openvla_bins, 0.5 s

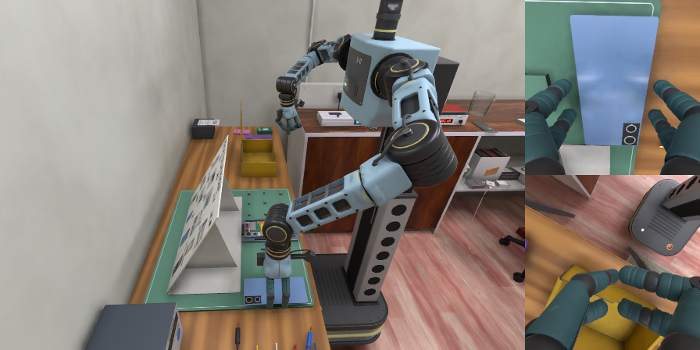R 122 -200 1310, 10 79 60, 55 46 -70, 0, tips 1 0 133, 19 13 106, -19 13 105, -19 -12 105. L 34 292 741, -2 84 54, 6 54 -84, 84, tips 19 50 131, 19 -50 131, -19 -50 131, -19 50 132. Base. Camera 676, 2 -84 -54

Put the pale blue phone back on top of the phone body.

128 128 128 128 128 128 0 128 128 128 128 128 128 128 128 128 128 128 128 128 133 131 127 129 128 191 128 128 128 128 128 128 128 128 128 128 128 128 128 128 128
